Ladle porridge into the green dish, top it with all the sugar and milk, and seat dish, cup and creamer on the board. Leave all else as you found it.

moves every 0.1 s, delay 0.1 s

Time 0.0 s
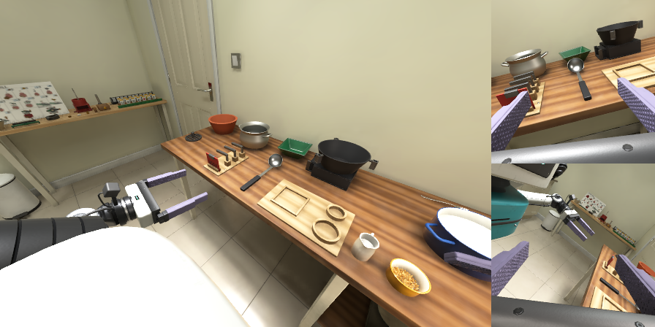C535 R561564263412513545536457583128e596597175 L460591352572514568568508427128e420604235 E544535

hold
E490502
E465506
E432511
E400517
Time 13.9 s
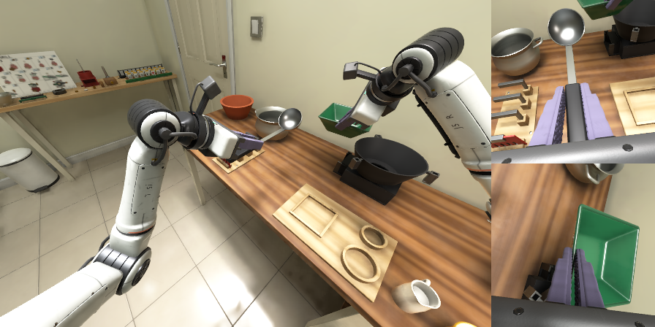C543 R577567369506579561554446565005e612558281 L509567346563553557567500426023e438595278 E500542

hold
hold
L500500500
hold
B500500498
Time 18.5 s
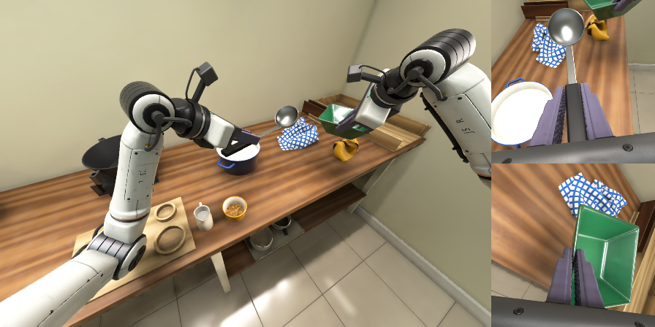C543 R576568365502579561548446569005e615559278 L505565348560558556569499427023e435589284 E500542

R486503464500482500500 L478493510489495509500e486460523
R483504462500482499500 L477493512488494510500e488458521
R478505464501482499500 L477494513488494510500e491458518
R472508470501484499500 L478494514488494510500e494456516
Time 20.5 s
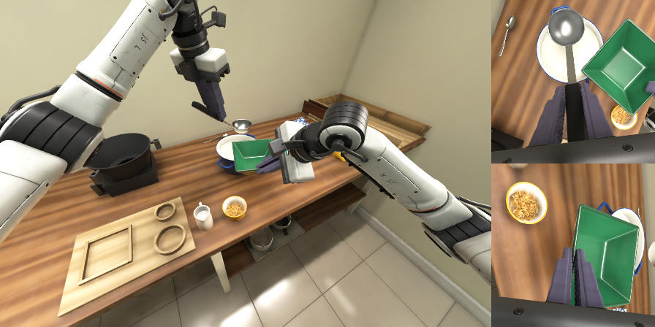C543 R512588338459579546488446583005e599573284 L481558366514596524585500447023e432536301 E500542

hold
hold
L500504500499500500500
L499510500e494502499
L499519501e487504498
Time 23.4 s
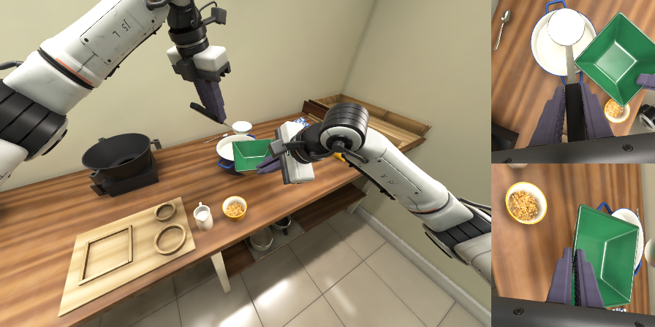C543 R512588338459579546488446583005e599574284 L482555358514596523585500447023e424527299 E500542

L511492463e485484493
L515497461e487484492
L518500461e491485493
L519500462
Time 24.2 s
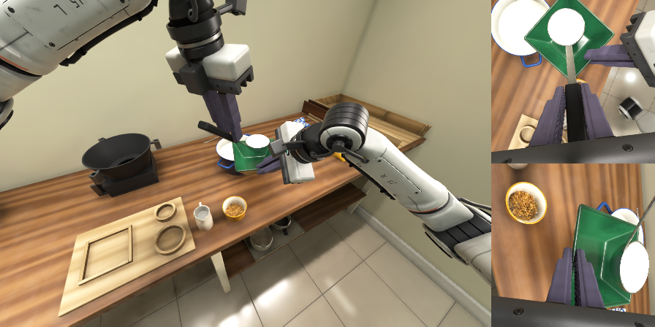C543 R512588338459579546489446583005e599574284 L494553330518596520585495448023e416518295 E500542

L492504502491500486500
L490505506491500485500
L490505507491500484500
L490506506491500484500
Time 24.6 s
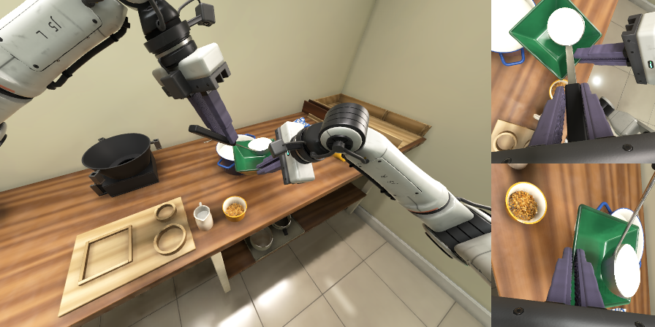C543 R512588338459579546489446583005e599574284 L491555330539592507581470450023e408527293 E500542

L490507506491500485500
L490507506491499485500
L490507506490499485500
L491507505490500484500
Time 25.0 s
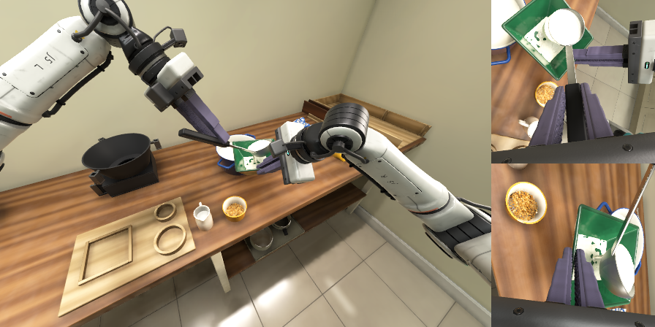C543 R512588338459579546489446583005e599574284 L487559333559580495571445456023e400538290 E500542

L492508505491500484500
L492508505491499484500
L493509504490500485500
L493510504490500485500
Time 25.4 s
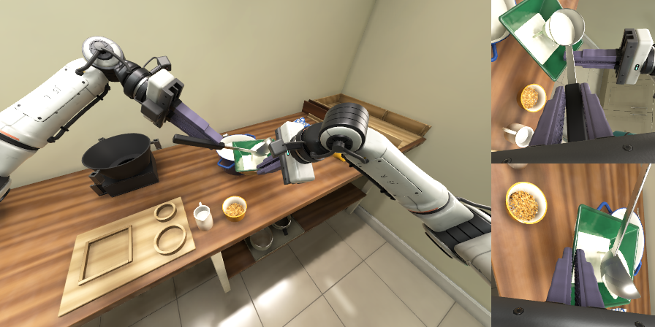C543 R512588338459579546489446583005e599574284 L483562335577562484555423466023e396548287 E500542

L494510504490500484500
L494511503490500484500
L495511502490500485500
L496511502491499485500
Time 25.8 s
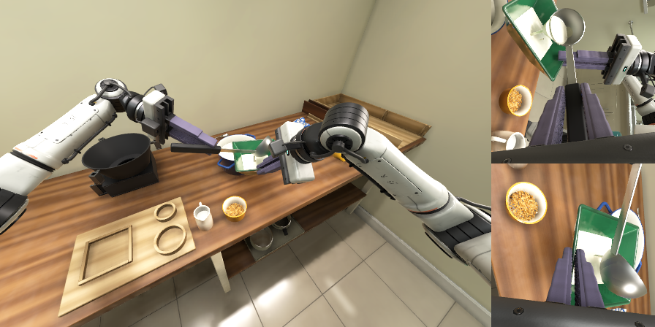C543 R512588338459579546489446583005e599574284 L480567337589539476534408479023e396558284 E500542

L497512502491500485500
L497511501491500486500
L498509501492500487500
L499507500495500491500
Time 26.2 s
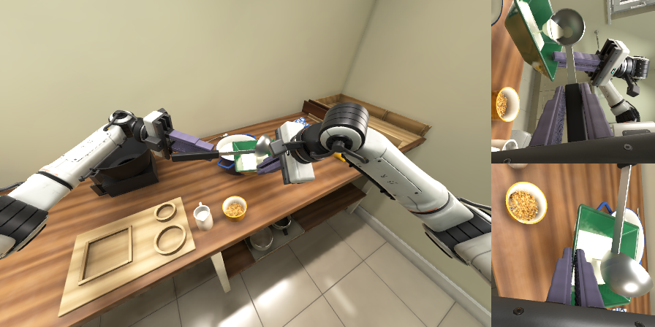C543 R512588338459579546489446583005e599574284 L479572338595515473513401492023e399567283 E500542

L500504500497500495500
L500501500498500498500
L500500499
hold
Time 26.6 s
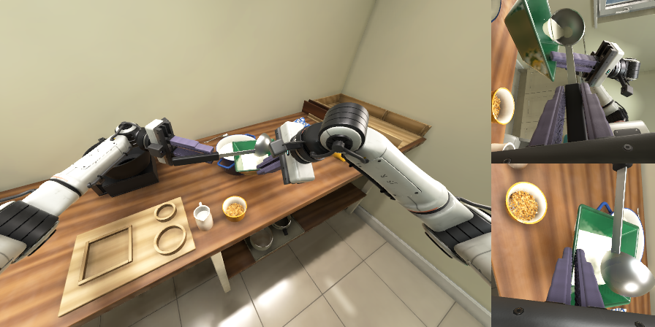C543 R512588338459579546489446583005e599574284 L478574338596507472506400497023e401571283 E500542

hold
L500499500500500499500
hold
hold
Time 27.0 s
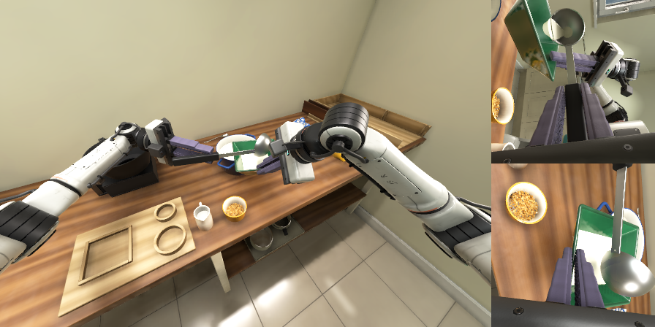C543 R512588338459579546489446583005e599574284 L478573338596506472506400497023e401571283 E500542

hold
hold
hold
hold
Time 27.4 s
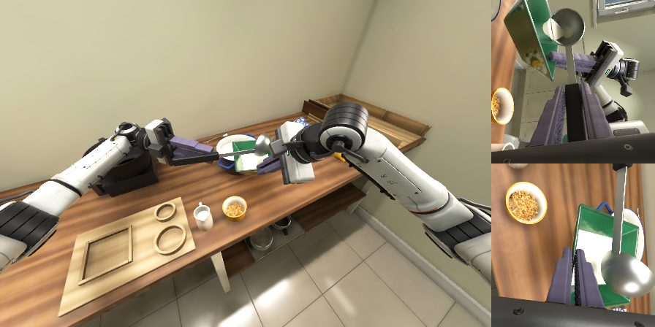C543 R512588338459579546489446583005e599574284 L478573338596506472506400497023e401571283 E500542

hold
hold
hold
hold
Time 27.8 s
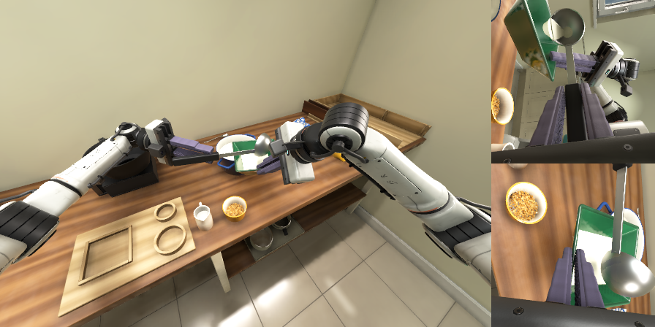C543 R512588338459579546489446583005e599574284 L478573338596506472506400497023e401571283 E500542

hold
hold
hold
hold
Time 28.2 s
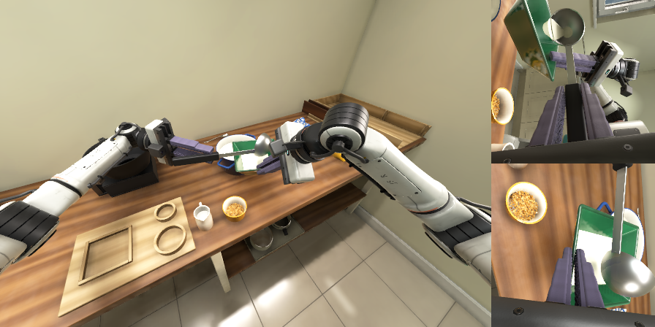C543 R512588338459579546489446583005e599574284 L478573338596506472506400497023e401571283 E500542

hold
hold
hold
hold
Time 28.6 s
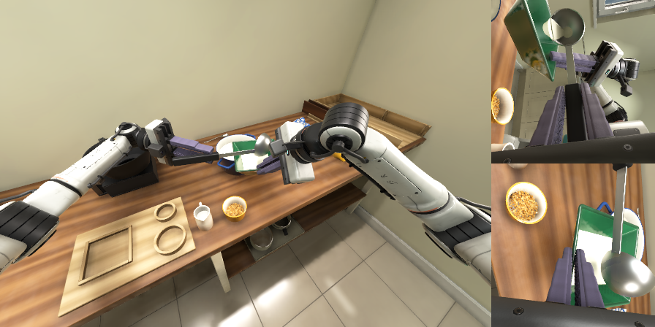C543 R512588338459579546489446583005e599574284 L478573338596506472506400497023e401571283 E500542

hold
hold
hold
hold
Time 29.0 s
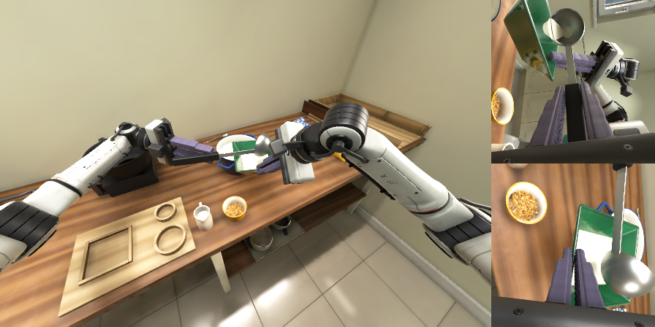C543 R512588338459579546489446583005e599574284 L478573338596506472506400497023e401571283 E500542

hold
L500498499501500502500
L501496499503500504500
L502493499505500507500
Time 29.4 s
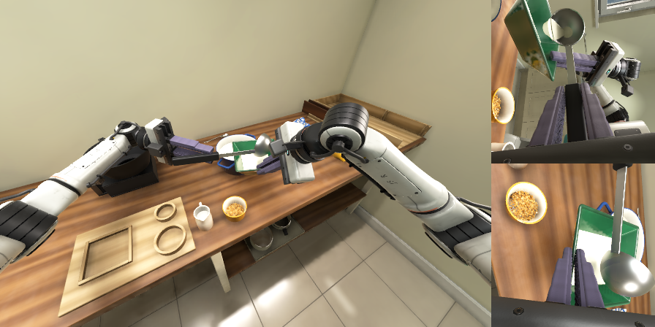C543 R512588338459579546489446583005e599574284 L478573338596509472508400496023e401571283 E500542

L502491498507500510500
L502488498509500512500
L503487497510500514500
L505486497510500515500
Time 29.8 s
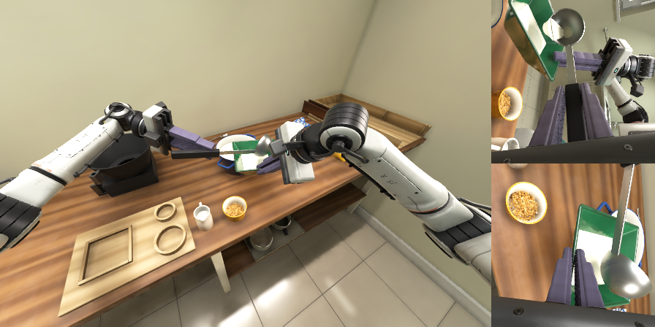C543 R512588338459579546488446583005e599574284 L480569337593527474524404485023e398565283 E500542

L505486496510500515500
L506487496510500514500
L506488496510500514500
L506488496509501515500
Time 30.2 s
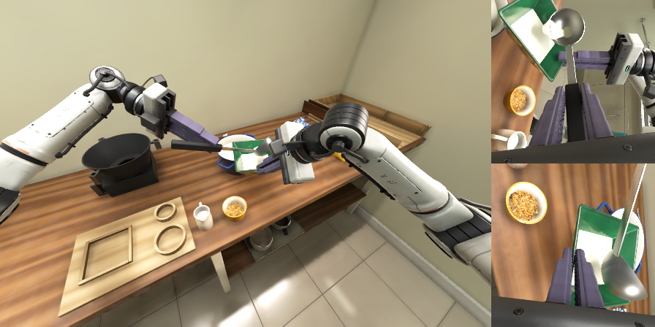C543 R512588338459579546489446583005e599574284 L482564336583552481545416471023e395555285 E500542

L505488498510501515500
L503489503510500515500
L499489510510500515500
L494489519510500515500
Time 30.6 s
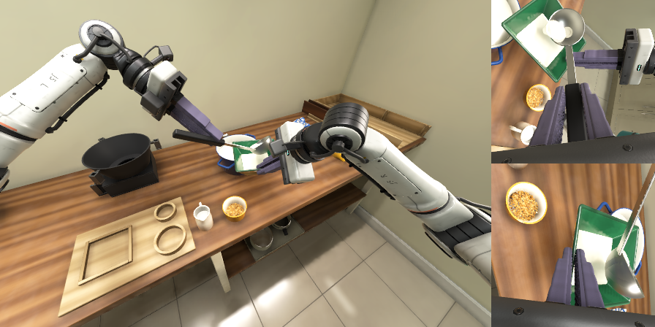C543 R512588338459579546488446583005e599574284 L484559337569572489563434460023e397544288 E500542

L490490526510500515500
L490491529510500515500
L491493531510500515500
L494497533511500515500
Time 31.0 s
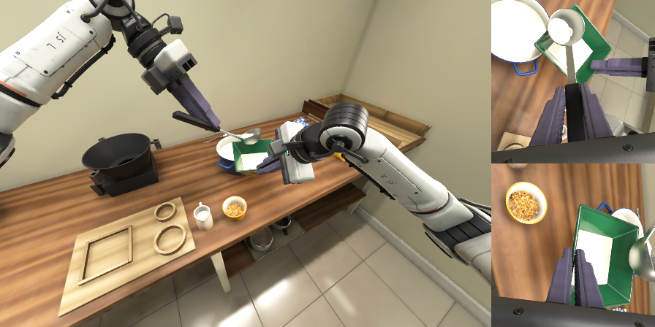C543 R512588338459579546488446583005e599574284 L480555348550587500576457452023e406533293 E500542

L496502533511499515500
L500510530510499515500
L503519525510500514500
L505530518509500512500
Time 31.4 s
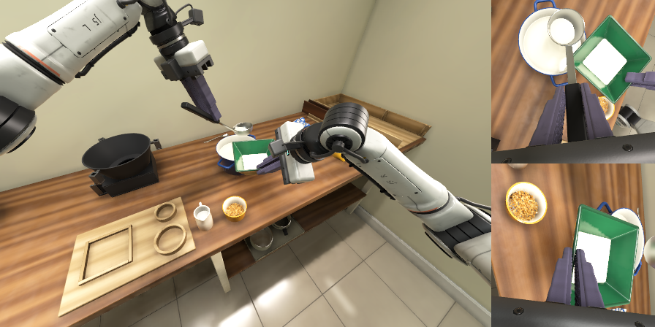C543 R512588338459579546489446583005e599574284 L478558361528595514584483448023e417525296 E500542

L505538511507500510500
L504543506504500506500
L503545503502500503500
L501544501501500501500
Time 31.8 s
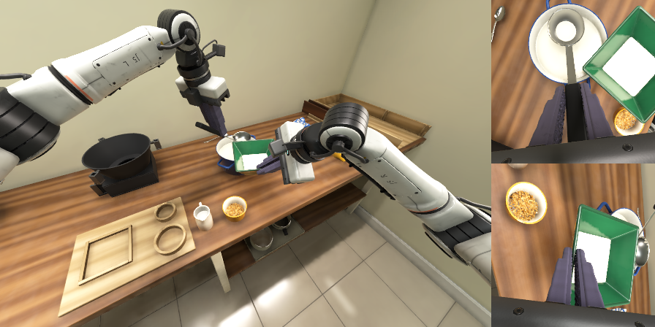C543 R512588338459579546489446583005e599574284 L480575366516596522585498447023e420529298 E500542

L500540499
L501531499
L500522499
L500512499
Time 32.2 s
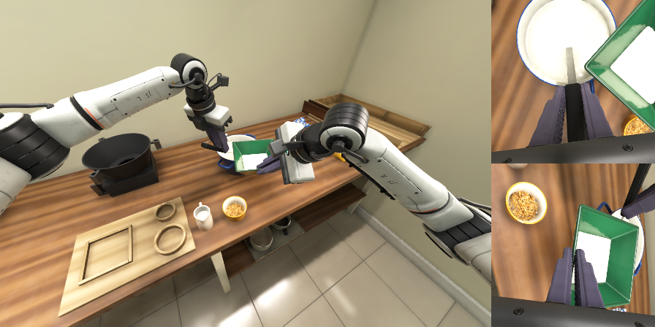C543 R512588338459579546489446583005e599574284 L481590366516596524585499447023e418538298 E500542

L499505499
hold
L500498500500500501500
L501494500
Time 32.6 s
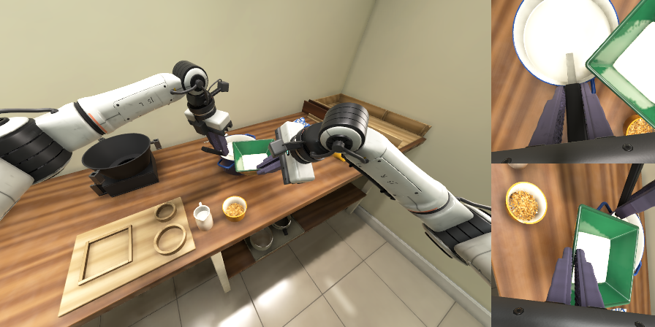C543 R512588338459579546489446583005e599574284 L480593366515596523585499447023e418539298 E500542

L501488500
L500478500
L500469500
L500462499501500499500
